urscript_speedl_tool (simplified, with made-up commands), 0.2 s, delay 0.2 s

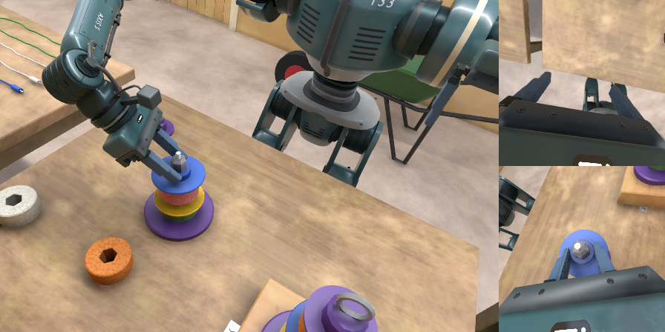R -71 428 405, 68 74 -4, -6 1 -100, 42. L 373 266 375, 0 100 0, -86 0 50, 110. Base. Camera 567, 10 71 70, 99 -14 0

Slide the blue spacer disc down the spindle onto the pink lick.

right: speedl(in_tool([-0.006, 0.005, 0.007, 0.00, 0.00, 0.00]), a=5)
right: rq_move(180)
left: speedl(in_tool([0.000, 0.000, 0.000, 0.00, 0.00, 0.00]), a=5)
left: rq_move(0)
set_base([0.000, 0.000, 0.00])
